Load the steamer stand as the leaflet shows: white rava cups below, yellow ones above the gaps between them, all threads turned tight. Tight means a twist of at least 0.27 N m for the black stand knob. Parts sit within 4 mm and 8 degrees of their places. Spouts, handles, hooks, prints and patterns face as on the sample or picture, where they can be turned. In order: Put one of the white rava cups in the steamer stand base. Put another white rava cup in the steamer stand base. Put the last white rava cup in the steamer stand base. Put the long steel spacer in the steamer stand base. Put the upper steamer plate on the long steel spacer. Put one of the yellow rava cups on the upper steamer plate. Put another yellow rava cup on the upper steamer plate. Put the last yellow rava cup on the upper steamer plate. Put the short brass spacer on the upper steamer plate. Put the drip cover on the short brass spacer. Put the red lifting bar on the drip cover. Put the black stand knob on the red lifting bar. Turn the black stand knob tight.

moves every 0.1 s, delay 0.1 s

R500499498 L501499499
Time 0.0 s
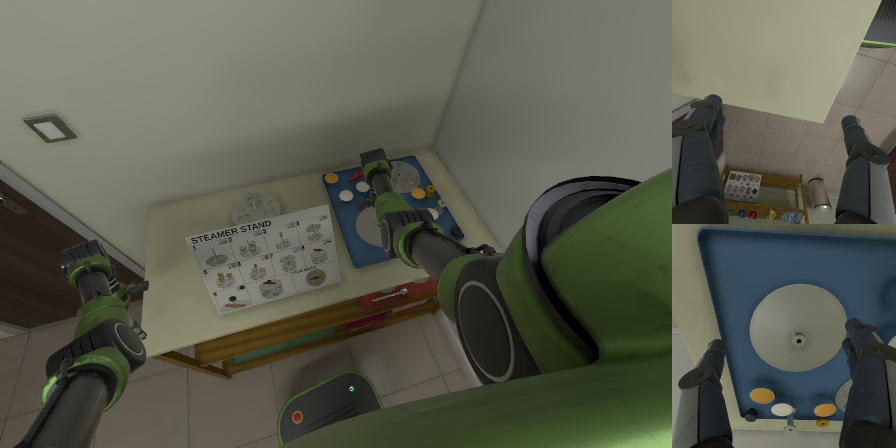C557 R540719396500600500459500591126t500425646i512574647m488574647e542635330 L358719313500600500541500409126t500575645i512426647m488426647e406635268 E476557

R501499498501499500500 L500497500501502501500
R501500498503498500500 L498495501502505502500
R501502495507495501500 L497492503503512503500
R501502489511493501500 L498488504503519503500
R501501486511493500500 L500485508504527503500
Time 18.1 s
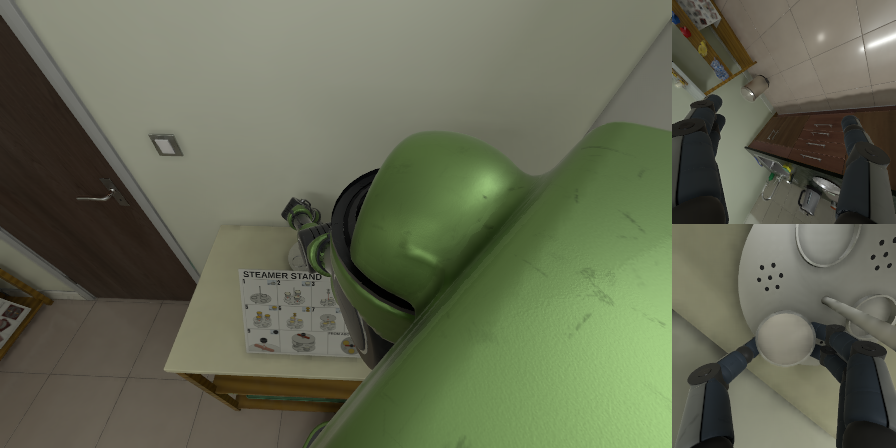C548 R477729433500600500443500418043t500471645i512533647m488528646e494629349 L321674169442581498566546440126t500575645i512426647m488426647e424648187 E440549

hold
hold
hold
Rt500505499i500493499m500497499
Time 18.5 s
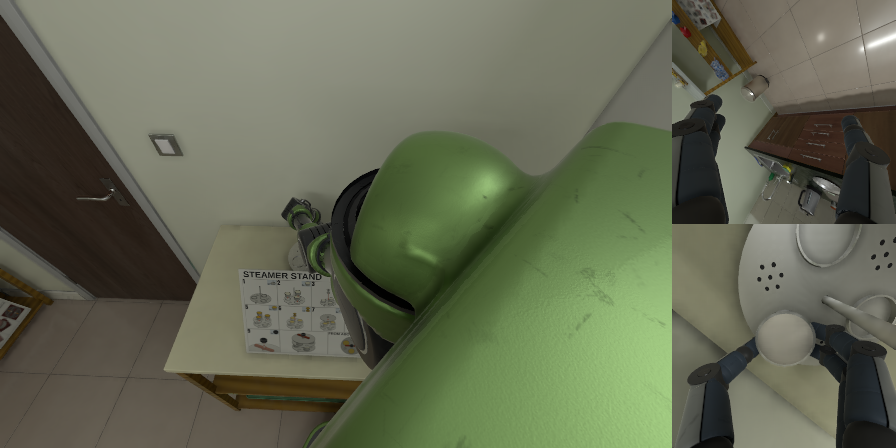C548 R477729433500600500443500418043t500470645i512533646m488528647e494629349 L321674169442581498566546440126t500575645i512426647m488426647e424648187 E440549

R501498499500499500500t500501500i500500501m500500499
Rt500499500i500502500m500502500
Rt500498500i500503500m500503500
R501498498t500496500i500503499m500504500
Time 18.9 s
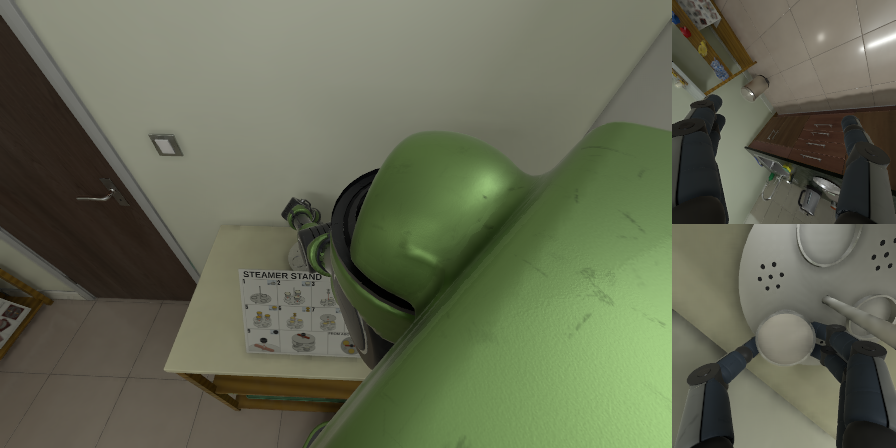C548 R477729433500600500443500418046t500469645i512535647m488530646e494629349 L321674169442581498566546440126t500575645i512426647m488426647e424648187 E440549

Rt500491500i500507500m500509500
Ri500505500m500509500
Ri500502500m500506500
R501498499t500496500i500501500m500504500
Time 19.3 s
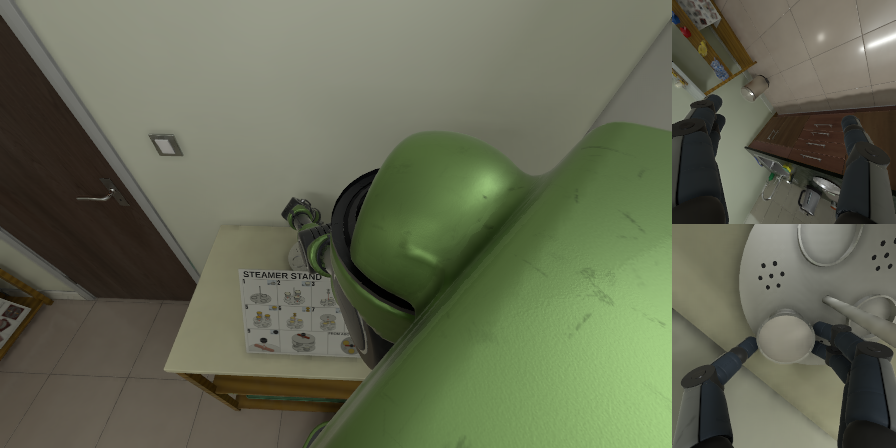C548 R477729433500600500444500417062t500461645i512541647m488538646e495630349 L321674169442581498566546440126t500575645i512426647m488426647e424648187 E440549

R501491499t500493500i500505500m500506500
R501482499m500506500
R502468499
R504455499
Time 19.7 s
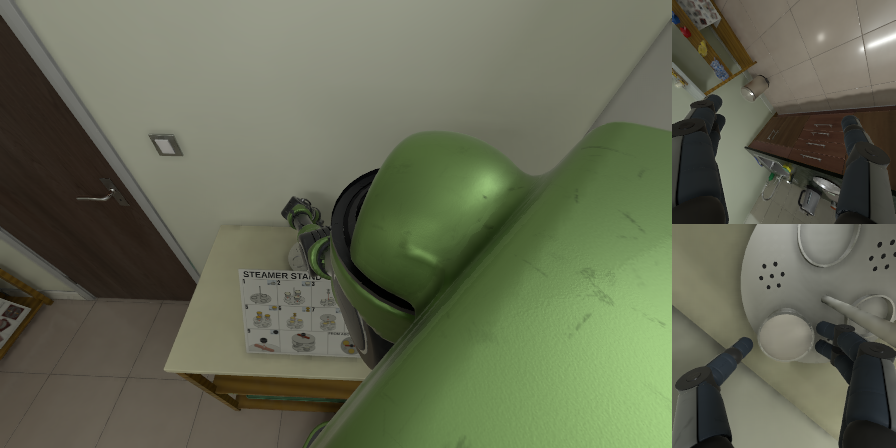C548 R477728433500600500444500417072t500455645i512544647m488544646e495632347 L321674169442581498566546440126t500575645i512426647m488426647e424648187 E440549

R508443499
R513435499500501500500
R523433499499503500500
R533436501499506499500
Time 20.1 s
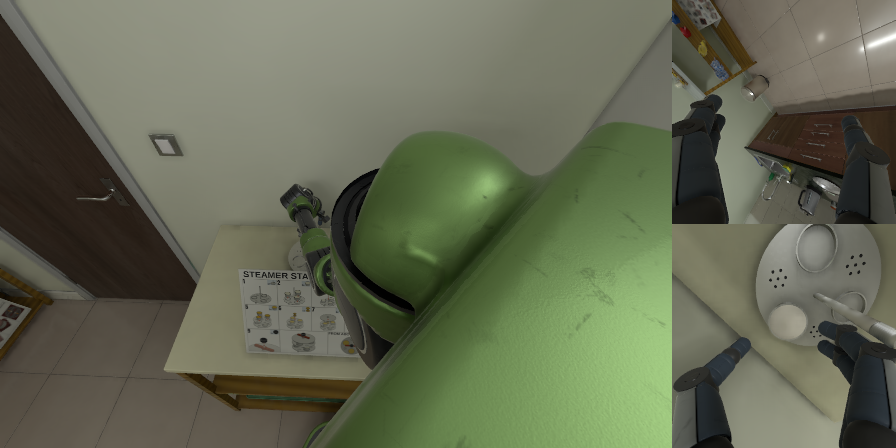C548 R480709434500600500443500418075t500454645i512545647m488545646e500640338 L321674169442581498566546440126t500575645i512426647m488426647e424648187 E440549

R547446502498509499500
R557457503498513499500
R566472503498516498500
R571484504498518498500
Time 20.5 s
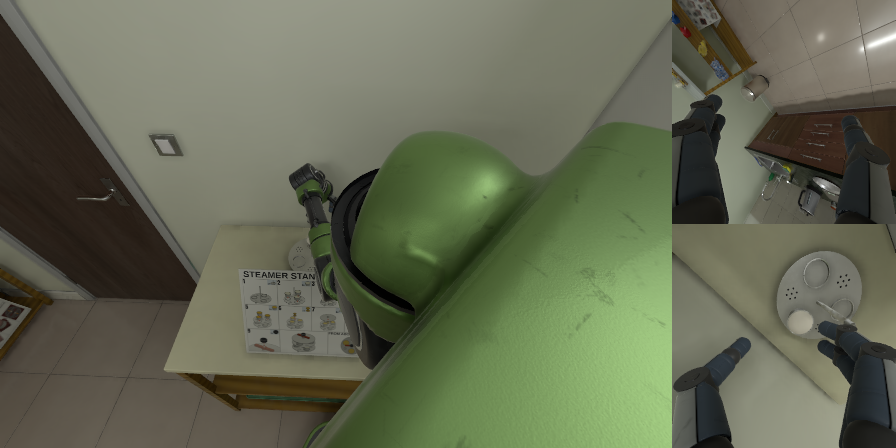C548 R494693435501600499435499424075t500454645i512545647m488545646e506641339 L321674169442581498566546440126t500575645i512426647m488426647e424648187 E440549

R574493503498519498500
R575498501498519498500
R575501498498518498500
R575501494498515498500
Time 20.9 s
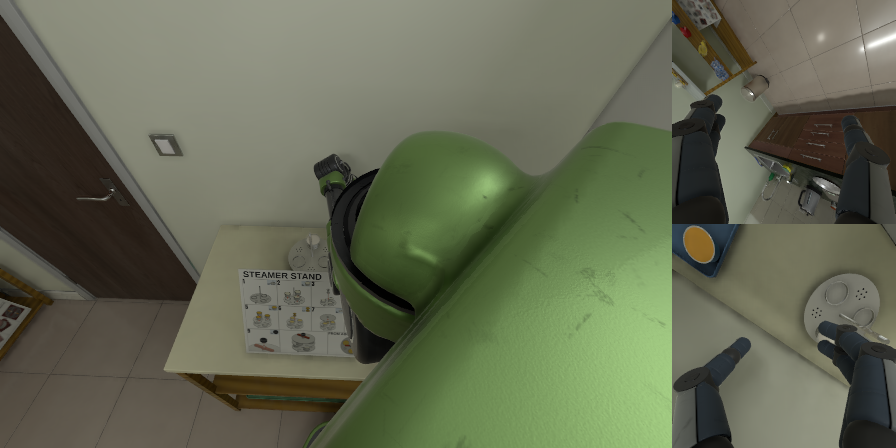C548 R516691436502600496421499439075t500454645i512545647m488545646e513640341 L321674169442581498566546440126t500575645i512426647m488426647e423648187 E440549

R575502490498512498500
R574502486498508498500
R573503482498504498500
R572502479498500498500
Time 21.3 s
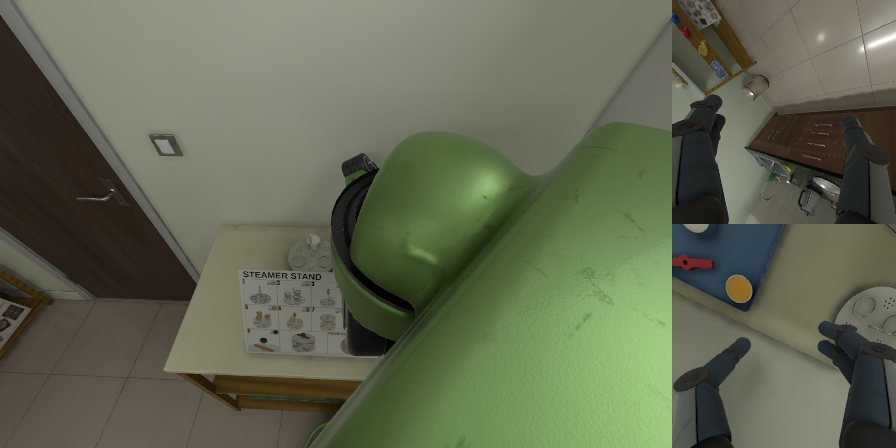C548 R539692433503600494414499449075t500454645i512545647m488545646e521640341 L321674169442581498566546440126t500575645i512426647m488426647e423648187 E440549

R571502475498496498500
R569503472498493498500
R568507469498491498500
R566513468498490498500
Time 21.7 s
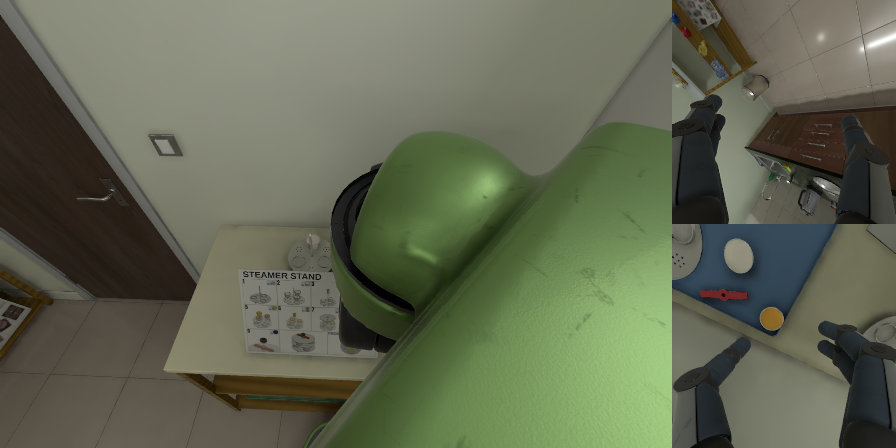C548 R561693426505599491416499446075t500454645i512545647m488545646e529643335 L321674169442581498566546440126t500575645i512426647m488426647e423648187 E440549

R563523469499490498500
R557534472499491498500
R547546476499493498500
R537555481499495498500
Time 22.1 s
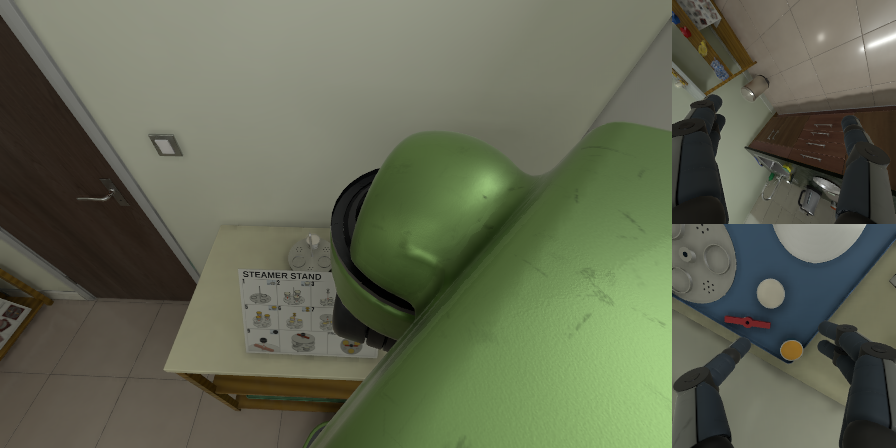C548 R580700417508599490422500437075t500454645i512545647m488545646e534646330 L321674169442581498566546440126t500575645i512426647m488426647e423648187 E440549

R525557486
R516553491
R509542495
R504530497
